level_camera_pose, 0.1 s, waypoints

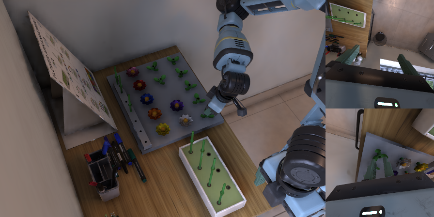R 163 1111 786, -29 94 18, -53 0 -85, 21. L 220 711 269, 0 100 0, 42 0 -91, 110. Base. Camera 1178, -1 81 58, 100 1 0
R541778447471594518447500415021 L555678317500600500542500409110 B500500500

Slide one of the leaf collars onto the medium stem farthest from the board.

R540782447471594518448500415021 B499500500
